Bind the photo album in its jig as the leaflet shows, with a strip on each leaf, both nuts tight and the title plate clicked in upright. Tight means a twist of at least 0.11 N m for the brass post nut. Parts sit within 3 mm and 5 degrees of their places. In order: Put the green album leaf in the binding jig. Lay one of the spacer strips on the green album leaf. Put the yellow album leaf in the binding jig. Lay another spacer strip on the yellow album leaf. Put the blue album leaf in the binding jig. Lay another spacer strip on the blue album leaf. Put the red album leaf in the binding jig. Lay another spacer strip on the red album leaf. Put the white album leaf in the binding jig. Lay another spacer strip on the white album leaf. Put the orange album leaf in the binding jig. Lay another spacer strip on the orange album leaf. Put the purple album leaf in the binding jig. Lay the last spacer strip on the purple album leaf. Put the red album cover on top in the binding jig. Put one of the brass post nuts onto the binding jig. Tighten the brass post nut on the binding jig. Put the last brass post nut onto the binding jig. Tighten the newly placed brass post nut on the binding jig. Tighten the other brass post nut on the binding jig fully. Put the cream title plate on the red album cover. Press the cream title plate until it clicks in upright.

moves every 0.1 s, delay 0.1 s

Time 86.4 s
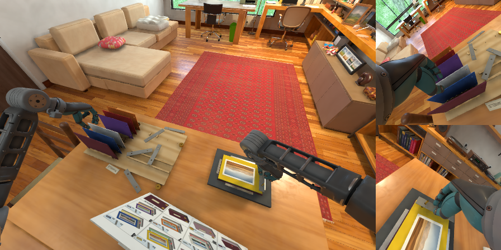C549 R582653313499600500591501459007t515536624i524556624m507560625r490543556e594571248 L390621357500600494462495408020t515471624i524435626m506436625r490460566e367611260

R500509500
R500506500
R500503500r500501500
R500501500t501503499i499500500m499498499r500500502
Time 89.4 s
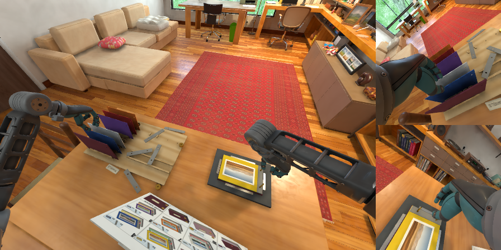C549 R582639313499600500591501459023t515528624i523565626m506566625r490540566e596564246 L390625357500600494463495407020t515471624i524435626m506436625r490460566e367613258

L499521498501499499500
L499518499
L500515499t500495500i500506499m500504500
L500510500
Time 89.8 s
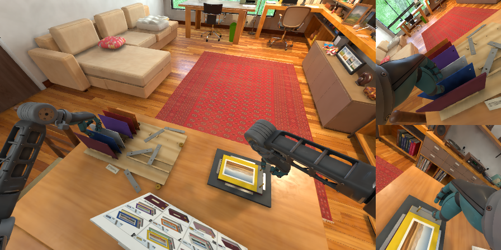C549 R582639313499600500591501459023t515528624i523565626m506566625r490540566e596564246 L389634356501600495464496407020t515470624i524436626m506437625r490460566e369618255

L500507499t500495500i500506500m500503501
L500504500t500495500i500504500m500503501
Lt500496500i500504500m500504501
Lt500496500i499505500m500505500
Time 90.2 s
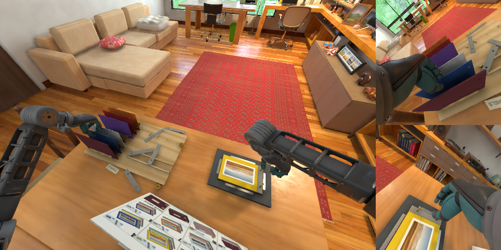C549 R582639313499600500591501459023t515528624i523565626m506566625r490540566e596564246 L389636356501600495464496407006t515464624i524443625m506443625r490460566e369619254

Lt500495500i500505500m500505500
Lt500495500i500505500m500505500
Lt500499499i500501499m500501499
Lt501492497i499503499m500503498r500500499
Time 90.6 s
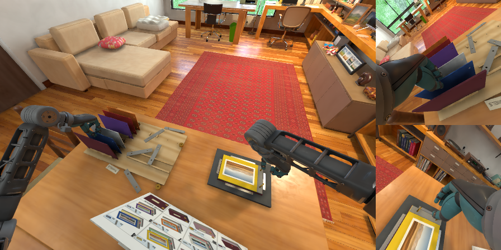C549 R582639313499600500591501459023t515528624i523565626m506566625r490540566e596564246 L389636356501600495464496407000t515461625i525447626m506447626r490460566e369619254

Lt502486494i498506497m500505496r500500497
Lt502482493i498508497m500507496
R497499497500502501500 L500497500t502484494r500500497
R494496492500503503500e504495496 L500493500m499508496r500500497
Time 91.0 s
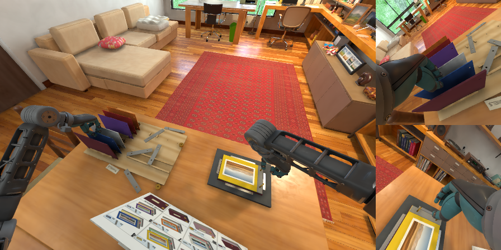C549 R582639313499600500591501459023t515528624i523565626m506566625r490540566e596564246 L389636356501600495464496407000t515460624i524447625m507447625r490460563e369619254

R490493484501506506500e510493491 L500485501
R485489478502509508500 L500478501r500500497
R481487471502512511500 L500468501
R477485467502513513500 L500460502r500499497
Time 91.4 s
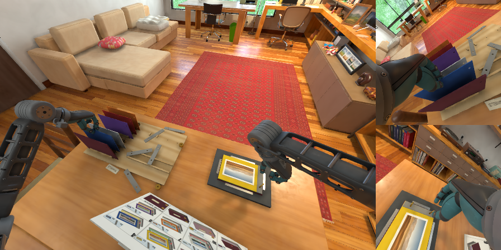C549 R576636305491600502586509450023t515528624i523565626m506566625r490540566e600562242 L389629356501600495464496407000t515460624i524448625m506448625r490460560e368617256

R475484465502514514500 L500453502
R473484466502514514500 L500450502
R472484468502514514500 L504449501501501500500t502484494i497508497r500499498
R470485470502514514500 L511452500502504500500
